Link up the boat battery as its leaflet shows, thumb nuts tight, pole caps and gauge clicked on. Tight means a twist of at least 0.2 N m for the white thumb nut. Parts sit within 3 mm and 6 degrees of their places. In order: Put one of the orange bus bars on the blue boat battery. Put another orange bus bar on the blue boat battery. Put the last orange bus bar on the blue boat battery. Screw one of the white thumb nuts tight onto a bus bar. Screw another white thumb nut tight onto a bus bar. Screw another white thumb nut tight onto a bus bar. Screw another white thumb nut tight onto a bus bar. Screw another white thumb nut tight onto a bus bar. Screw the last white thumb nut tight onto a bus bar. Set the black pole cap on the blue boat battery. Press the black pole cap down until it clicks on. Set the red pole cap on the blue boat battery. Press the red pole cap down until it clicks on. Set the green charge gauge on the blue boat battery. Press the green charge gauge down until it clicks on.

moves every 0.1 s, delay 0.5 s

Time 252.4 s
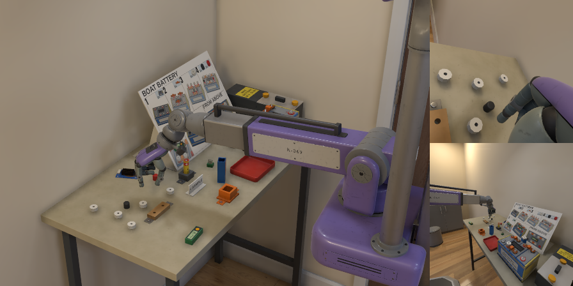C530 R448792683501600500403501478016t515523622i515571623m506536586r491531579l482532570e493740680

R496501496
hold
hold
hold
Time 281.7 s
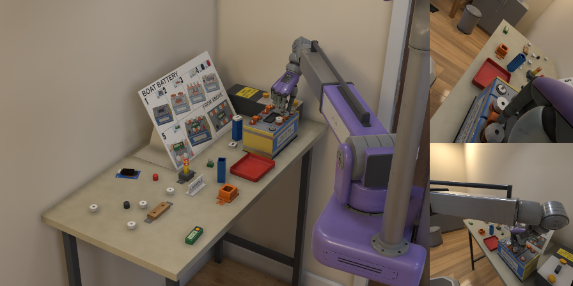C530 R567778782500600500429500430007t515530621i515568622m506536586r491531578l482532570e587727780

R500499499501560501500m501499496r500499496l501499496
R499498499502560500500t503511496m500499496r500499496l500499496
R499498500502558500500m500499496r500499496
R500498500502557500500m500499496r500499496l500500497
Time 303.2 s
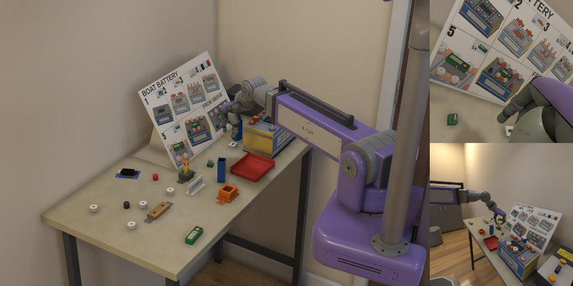C530 R511777737501600500439500579016t515524622i515571623m507537587r491532578l482532570e546726697

R463510453500485501500
R464511452500485501500
R465511452499486501500
R465510451499487501500
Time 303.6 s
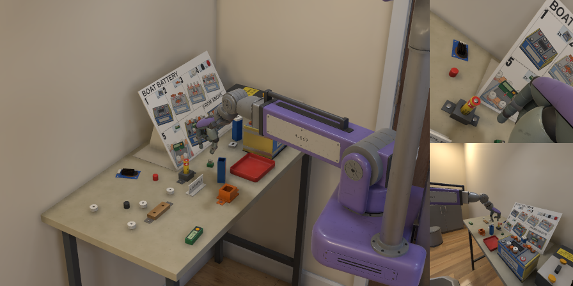C530 R492782718501600500423501563016t515524622i515571623m507537587r491532578l482532570e534730686

R467510451499488501500
R467511451499488500500
R466511451499489500500
R467510453499490501500
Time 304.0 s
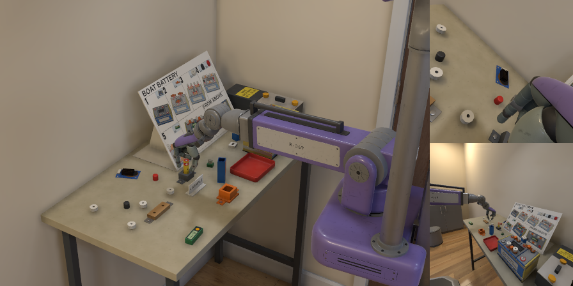C530 R476787697501600501411500545016t515524622i515571623m507537587r491532578l482532570e523734674

R470509458499492501500
R474508463499494501500
R479506472499496501500
R484504480
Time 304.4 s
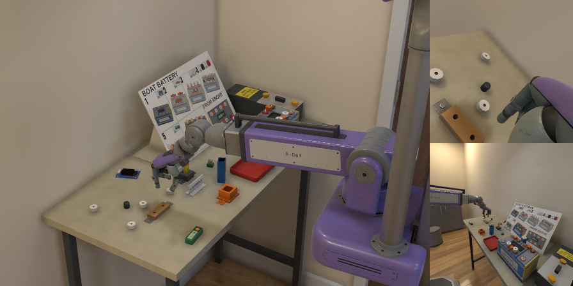C530 R461792676501600501404501529016t515524622i515571623m507537587r491532578l482532570e511738661

R490503488
R494502493
R498500497
R500499499500499500500
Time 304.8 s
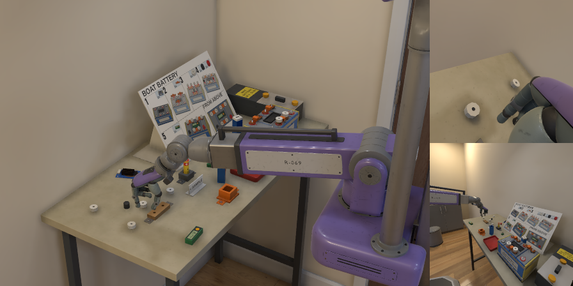C530 R450795659501600500402501520016t515524622i515571623m507537587r491532578l482532570e501741650

hold
hold
hold
hold
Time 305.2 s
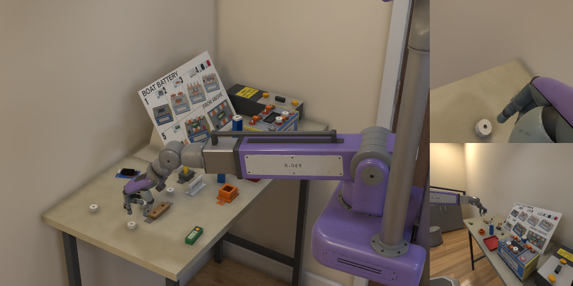C530 R446796655500600500402500519016t515524622i515571623m507537587r491532578l482532570e498742647

R502499502
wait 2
R500500501
R495502500500494500500
R490506500500488500500
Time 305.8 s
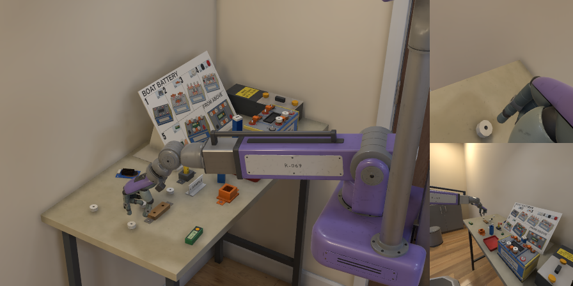C530 R446796656500600500402500519016t515524622i515571623m507537587r491532578l482532570e498742648

R489511500500488500500
R491515501500490501500
R495516500
R499515500
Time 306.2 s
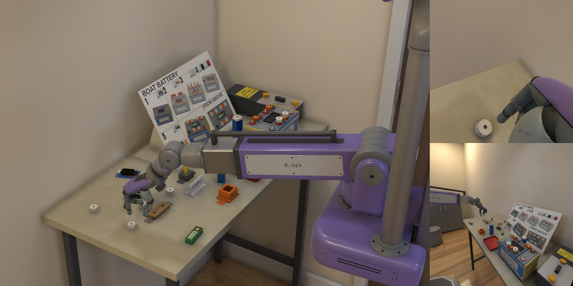C530 R445797656500600500401500515016t515524622i515571623m507537587r491532578l482532570e497743648

R501510500499500500500
R501506500
hold
hold
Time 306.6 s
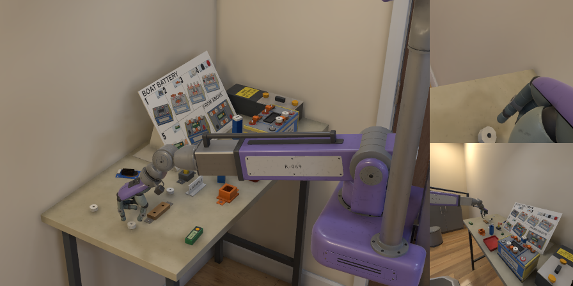C530 R441803656500600500400500501016t515524622i515571623m507537587r491532578l482532570e493748652

R502499501t500503500i500499500
Rt500506500i500496500
hold
Rt500506500i500495500
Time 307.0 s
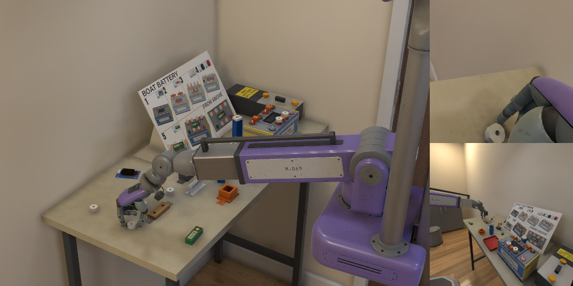C530 R441807655500600499400500501016t515524622i515571623m507537587r491532578l482532570e493751652

Rt500505500i500495500
Rt500505499i500495499
hold
Rt501509496i501491498m500498497r500499496l501500498
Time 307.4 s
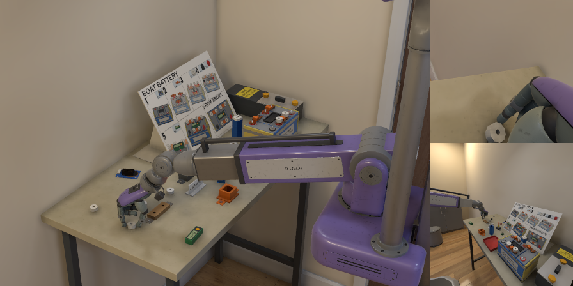C530 R441807656500600500400500501010t515528622i515568623m507537587r491532578l482532570e493751652

Rt502514495i502486497m500498496l501499496
Ri502486497m500498496r500499496l502499496
R501498500m500498496r500499496l502499496
R501493500m500498496r500499496l501500496
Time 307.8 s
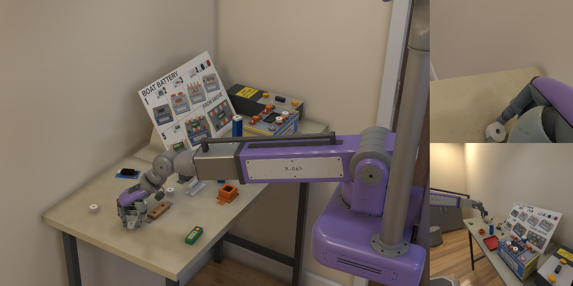C530 R441807656500600500400500501006t515530623i515566623m507537587r491532578l482532570e493751652

R501487500m500499496r500499496l501499496
R501482501m500499496r500499496l501499496
R500481501m500499496r500499496l501500496
R501488500m500499496r500499496l500500497
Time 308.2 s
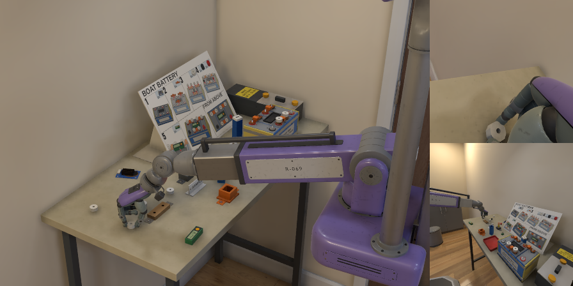C530 R441807656500600500400500501004t515531622i515565623m507534582r492530574l483531565e493751652

R501495500m500499496r500499496
Rm500499496r500500496l500500498
hold
R502498502m500500497r500500497l500501499
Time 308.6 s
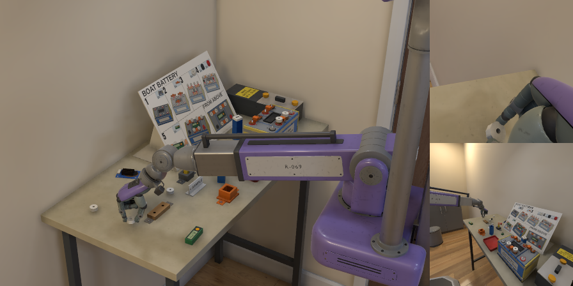C530 R441800656500600500400500501003t515531622i515565622m507533577r492529570l484530560e493746652

R506492507
R512486515m500501498r500500497
R522485526500499500500
R530486536
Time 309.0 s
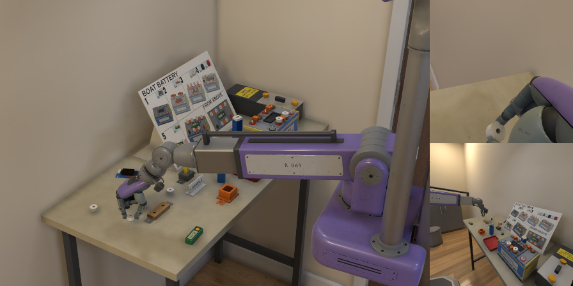C530 R441799655500600500400500501003t515531622i515565622m507532573r492529566l483530557e493745652

R536488543500498500500
R538489547
R539490548500498500500
R539490547500497499500
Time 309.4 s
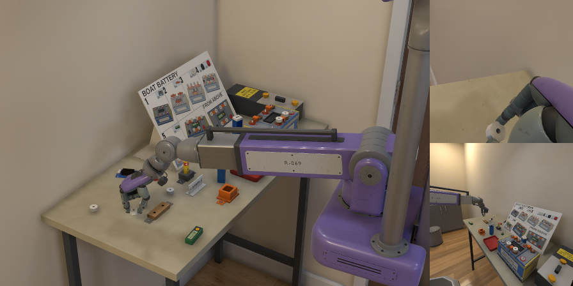C530 R446795662500600500400500500003t515531622i515565622m507533571r492529564l483531556e498741657

R538489547501497499500
R539489548501497500500
R539490548500497500500
R539490548500497499500
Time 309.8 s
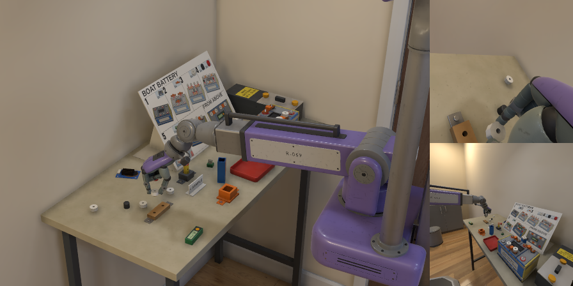C530 R462790681499600499400499498003t515531622i515565622m507533570r492529564l483531556e512737673

R538490547500497499500
R538490547500497499500
R538490547501497499500
R538490548501497499500
